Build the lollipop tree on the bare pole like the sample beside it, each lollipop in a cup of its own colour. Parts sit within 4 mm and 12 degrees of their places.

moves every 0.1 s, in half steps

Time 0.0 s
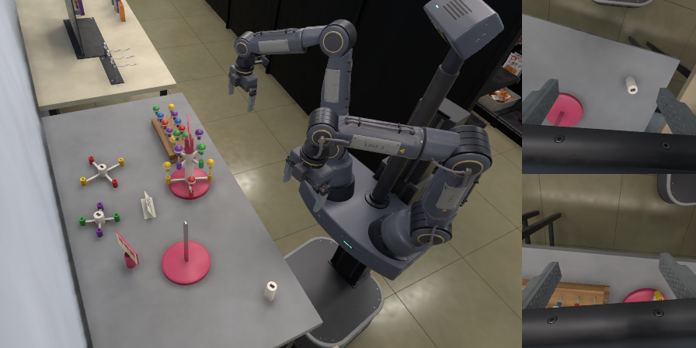C546 R512713545500600500562500421110e577624513 L554688413500600500562500421110e631624399

R502498500 L504498500
R502492500 L502494500
R504478500e500482500 L502480500e500482500
R504462498e502464500 L504462500e500464500
R504450498e502454500 L504450498e502454500
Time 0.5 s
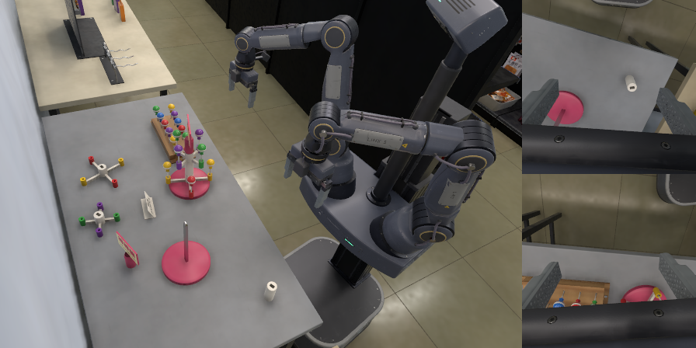C546 R512707544500600500562500421110e578621513 L554682413500600500562500421110e631621399

R502448498e502456498 L504448498e500456500
R502454500e500458500 L502454500e500458500
R502464500e496458502 L502464500e500458500
R502482500e496472502 L504482500e500470500
R504496500
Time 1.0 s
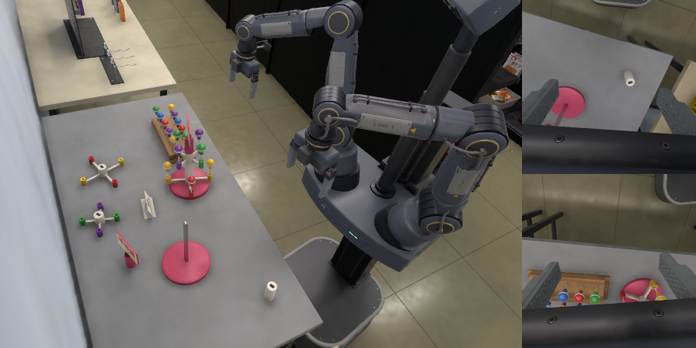C546 R512699545500600500562500421110e577610513 L554674413500600500562500421110e631610399

hold
hold
hold
hold
B504495501
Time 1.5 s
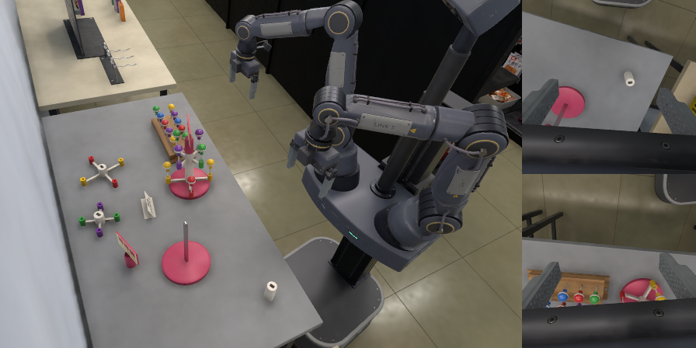C546 R512699545500600500562500421110e577610513 L554673413500600500562500421110e631610399

B511484504
L498500500 B520472507
B527462510
B532455512
B535451513
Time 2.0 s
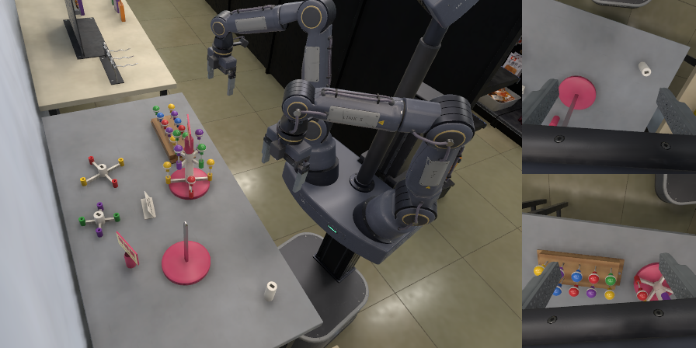C546 R488699547500600500564500423110e558610517 L535673416500600500564500423110e615610404

B536450513
B534453512
B530459511
B522469508
B514479506
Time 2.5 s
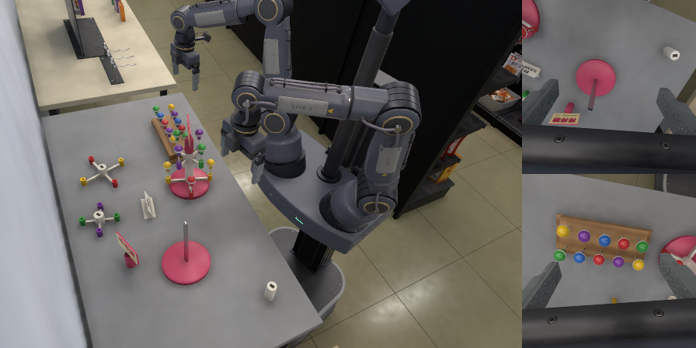C546 R459699548501600500567500426110e529610521 L511674420501600500567500426110e591610411

B506491502
hold
hold
hold
hold
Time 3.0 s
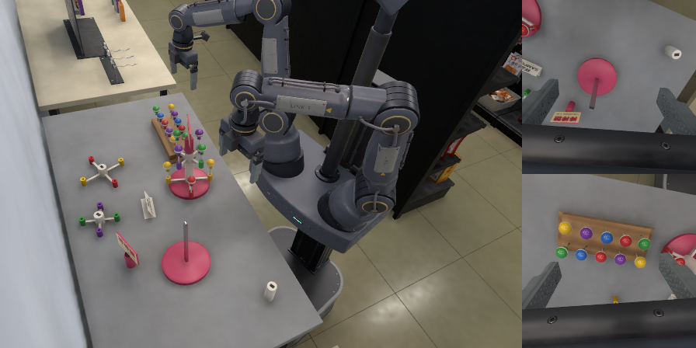C546 R458699548500600500567500426110e526610521 L510673420500600500567500426110e588610411

hold
hold
hold
R482516483495494505460 L512498475
R461534466490490511460 L522498449
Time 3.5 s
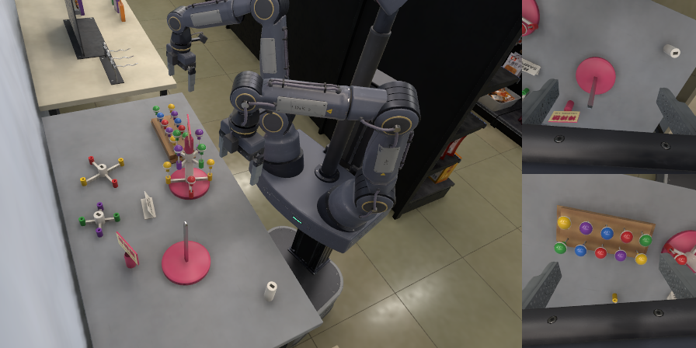C546 R455702546498600498569500428110e525611522 L511673416500600500567500426110e589610411

R443548449486484514460 L530496424
R434556442483482518500 L538496411
R429562437479480517500 L541496403
R427562434479480517460 L541496401
R429560437479480517470 L539494403
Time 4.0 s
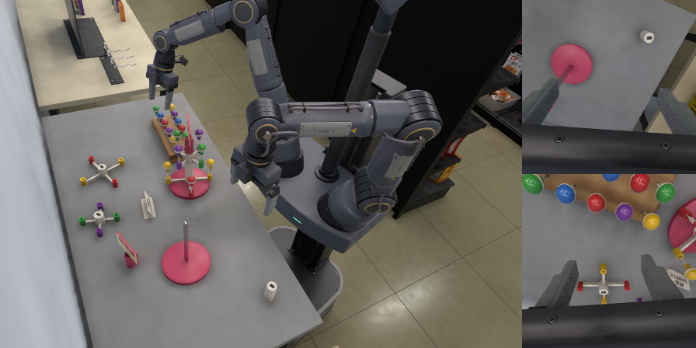C546 R437717530486597480580499440062e510616525 L520673392500600500567500426110e597610404

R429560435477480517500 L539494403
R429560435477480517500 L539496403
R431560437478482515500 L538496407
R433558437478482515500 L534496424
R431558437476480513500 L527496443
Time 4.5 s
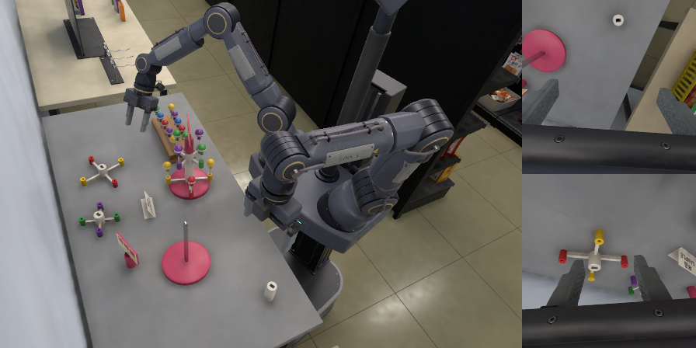C546 R417734513480588458590500456054e491630531 L528672369500600500567500426110e601611399

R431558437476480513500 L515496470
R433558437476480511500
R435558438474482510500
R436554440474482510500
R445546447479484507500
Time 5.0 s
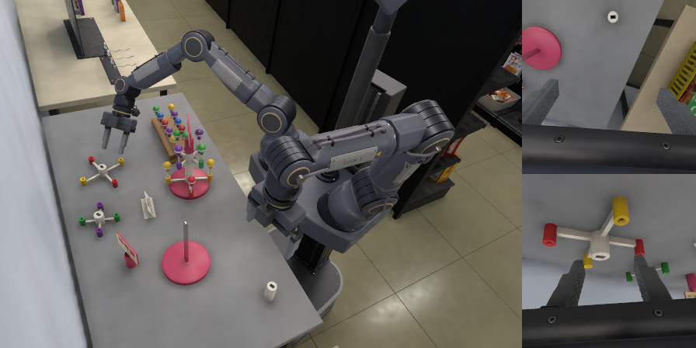C546 R399749497482575436596499473054e474655535 L529671367500600500567500426110e601611398

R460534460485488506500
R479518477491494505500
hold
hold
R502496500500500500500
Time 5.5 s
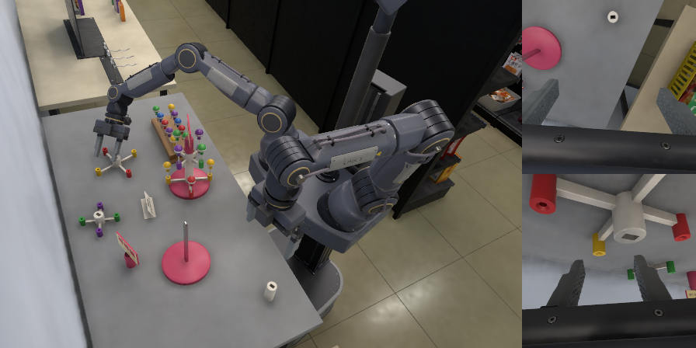C546 R395753493483571431597500477054e469666534 L529671367500600500567500426110e601611398

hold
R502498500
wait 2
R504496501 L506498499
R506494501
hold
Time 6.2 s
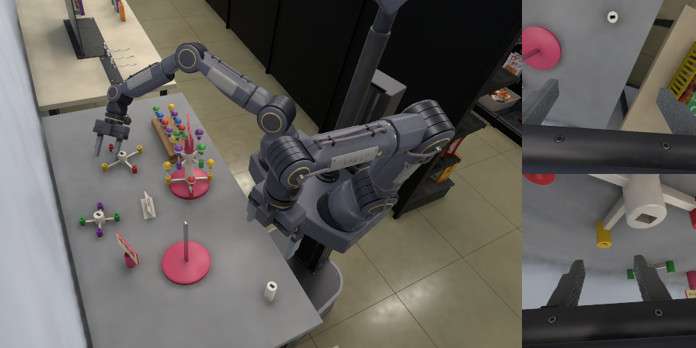C546 R395753493484571431597500477054e469666534 L530671367500600500567500426110e601611398

hold
hold
R515488520500496500500
R530480545500492500500
R546484568500486500500
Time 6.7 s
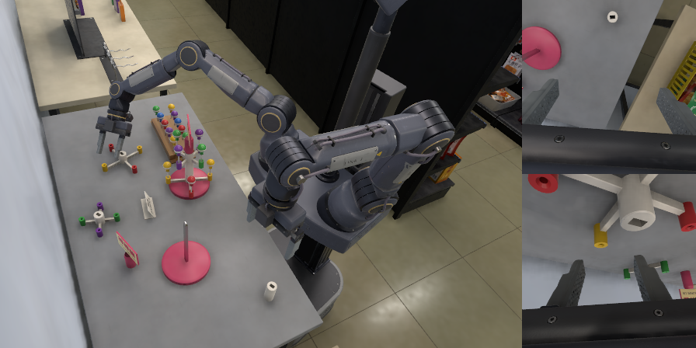C546 R398751498486571431598500479054e471664537 L530671367500600500567500426110e601611398

R553496577500484500500
R546510568500486500500
R535514552500490500500
R520512527500494500500
hold
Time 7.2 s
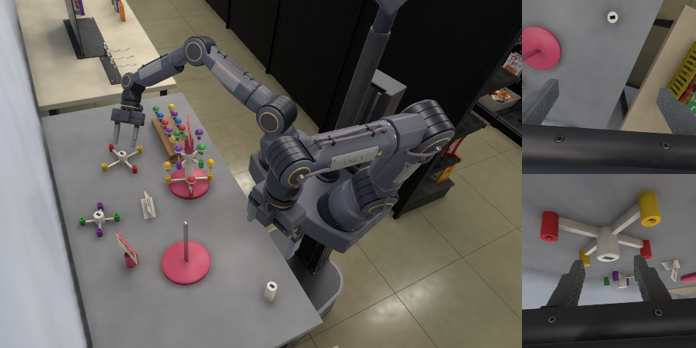C546 R408753512493571430599500490054e474665544 L530671367500600500567500426110e601611398

hold
hold
hold
R500510488
R497522477
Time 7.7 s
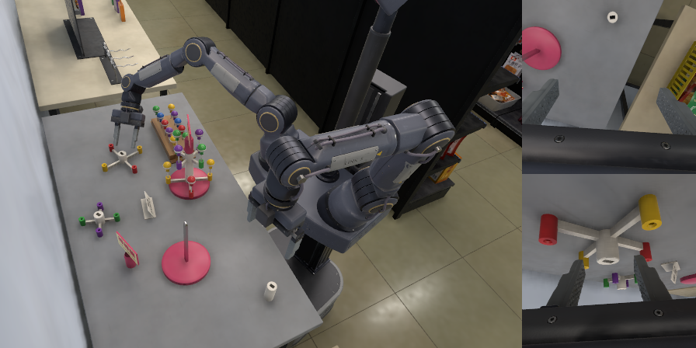C546 R407755511493571430599500490054e474665544 L530671367500600500567500426110e601611398

R497530469
R497528467
R500524472
R501518480
R501508490
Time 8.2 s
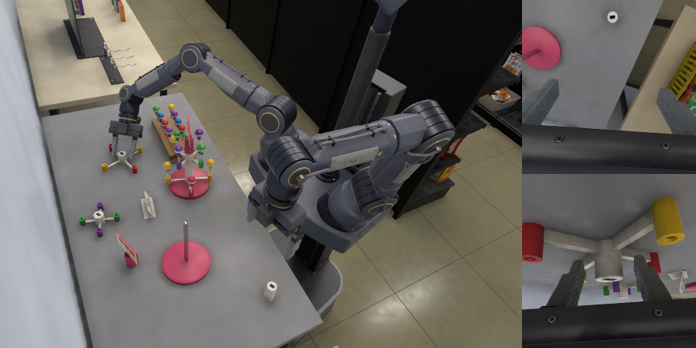C546 R406762504493571430599500490054e471670541 L530671367500600500567500426110e601611398

hold
hold
R502498500500500500471
hold
hold
hold
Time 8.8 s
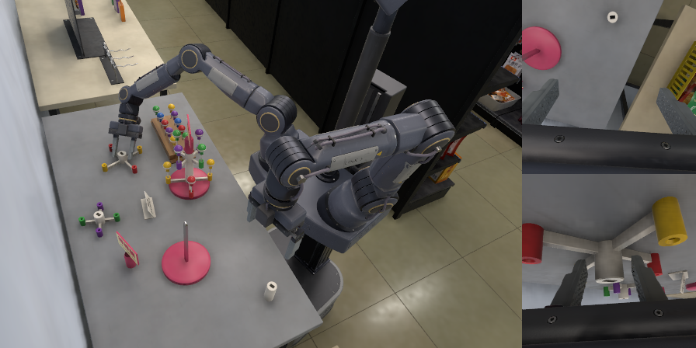C546 R406762504493571430599500490041e471670541 L530671367500600500567500426110e601611398

hold
hold
R502496500500500502494
hold
hold
hold
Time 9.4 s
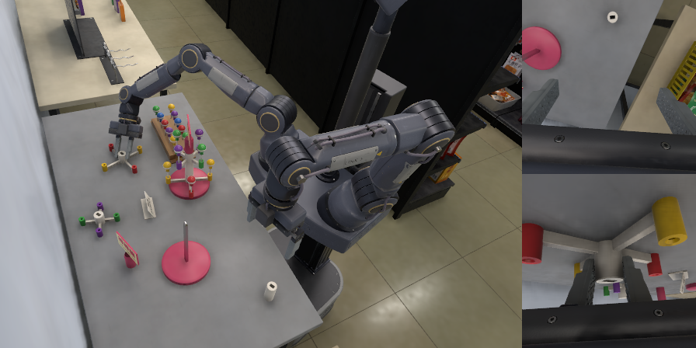C546 R406762504493571430599500490028e471670541 L530671367500600500567500426110e601611398

R507470493
R515438484500502500500
R527414466500504500500
R538410449500504500500
R544410438500504500500
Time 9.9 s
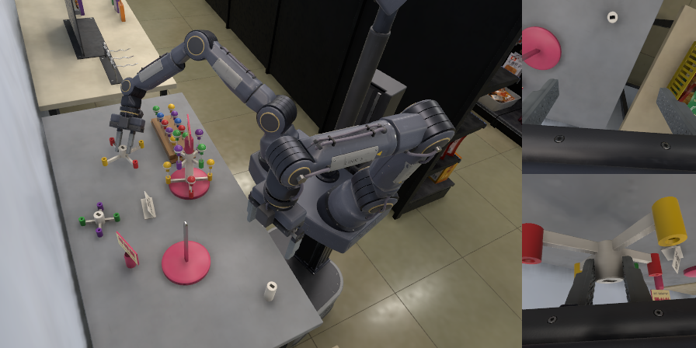C546 R410749499491571430599500488028e476655540 L530671367500600500567500426110e601611398

R546410436500506500500
R548412436500506500500
R548412436498506500500
R548412434498506500500
R548412436500506500500
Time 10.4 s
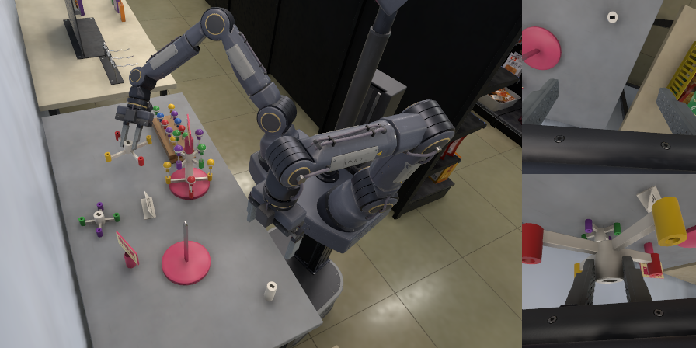C546 R422724480486571430598500481028e490633533 L530671367500600500567500426110e601611398

R548414438500506500500
R548412436500506500500
R548414436500506498500
R548416434500506500500
R551424431498506500500
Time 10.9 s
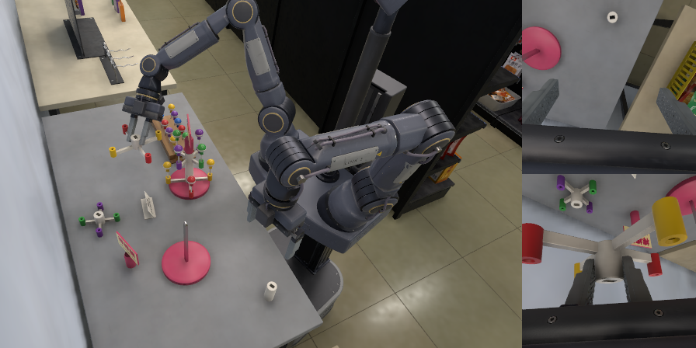C546 R434702463482571432597500475028e507618525 L530671367500600500567500426110e601611398

R556434425498506500500
R561452416500506500500
R564470411500506500500
R566490409500506500500
R568508409500506500500
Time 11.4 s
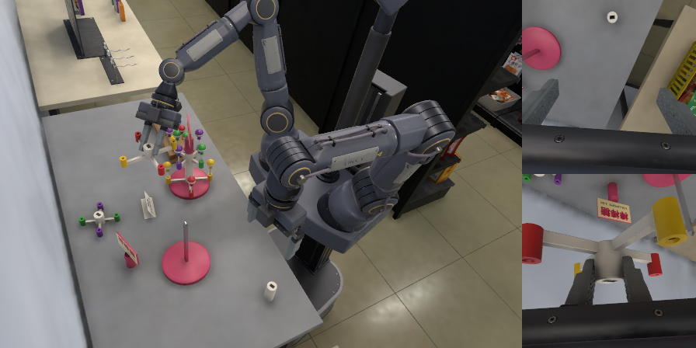C546 R449691441479571433595500470028e517613522 L530671366500600500567500426110e601611398

R568522411500508500500
R563528414500508500500
R559526418498506500500
R556524425498506500500
R553522433e482498447
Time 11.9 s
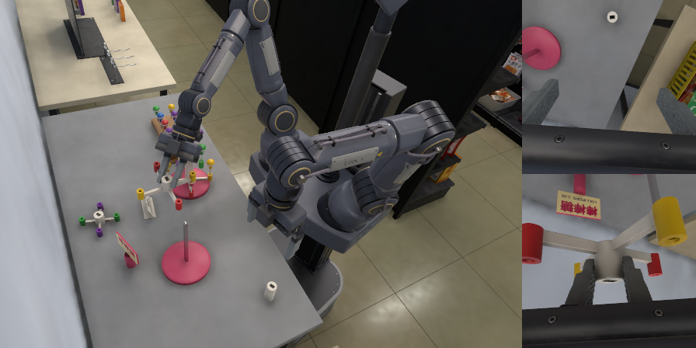C546 R465699419474571434593500464028e510614515 L530671366500600500567500426110e601611398

R547518440500504500500e495494441
R543518446500504500500
R540516447498504500500
R540514449500504500500
R535512455500504500500
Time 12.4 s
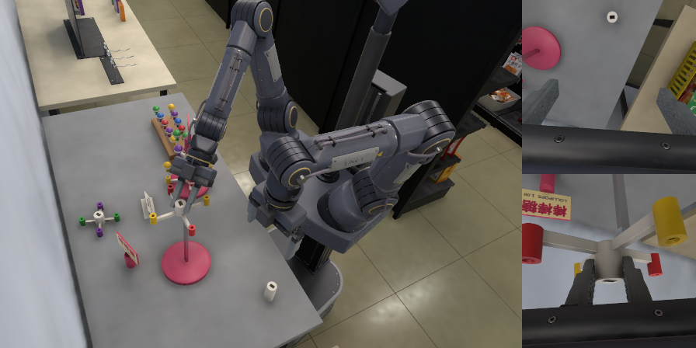C546 R475703405473571435592500461028e513611497 L530671366500600500567500426110e601611398

R523506471
hold
hold
R501498504
hold
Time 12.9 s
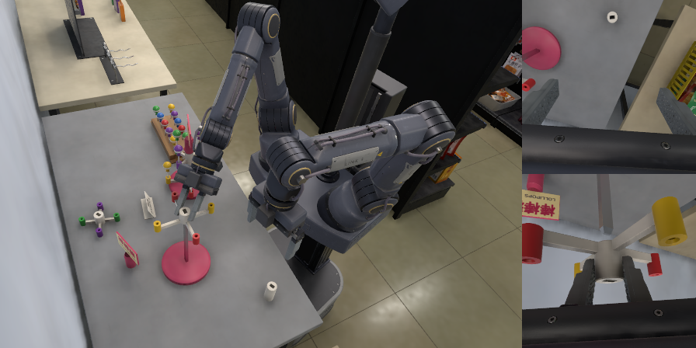C546 R478705400472571435592500460028e517610492 L530671366500600500567500426110e601611398

R502502502
R501512504
R503522505
R504526503
R504532503500502500500
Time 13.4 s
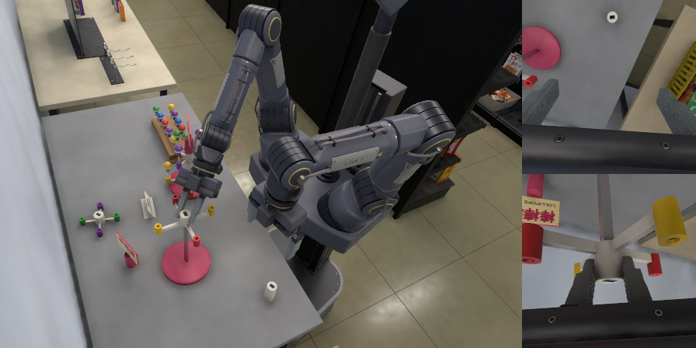C546 R478709400472571435592500460028e518611488 L530671366500600500567500426110e601611398

R502546502
R502566502
R502578502e508528406
R502582502e505538402
R502584502e500546403
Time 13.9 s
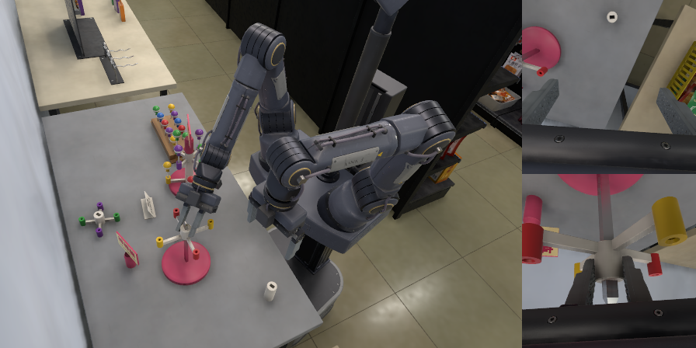C546 R478724400471571436591500459028e520616467 L530671366500600500567500426110e601611398

R502586502
R502584502
R502584502
R502580502
R502574502
